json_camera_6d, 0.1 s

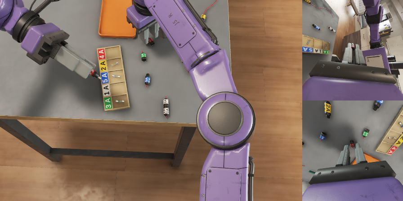R -6 -173 862, 0 36 93, -80 56 -22, 21. L -133 -65 675, 81 57 10, -11 31 -94, 11. Camera 769, 0 -36 -93
{"right": {"position": [-0.006, -0.173, 0.862], "rotation": [0.603, 0.743, -0.290, -0.798, 0.562, -0.219], "gripper": 0.021}, "left": {"position": [-0.133, -0.065, 0.675], "rotation": [0.571, -0.758, -0.316, -0.109, 0.312, -0.944], "gripper": 0.011}}

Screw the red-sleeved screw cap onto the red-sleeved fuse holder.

{"right": {"position": [-0.006, -0.169, 0.874], "rotation": [0.604, 0.743, -0.289, -0.797, 0.563, -0.219], "gripper": 0.021}, "left": {"position": [-0.133, -0.065, 0.675], "rotation": [0.571, -0.758, -0.316, -0.109, 0.312, -0.944], "gripper": 0.000}}
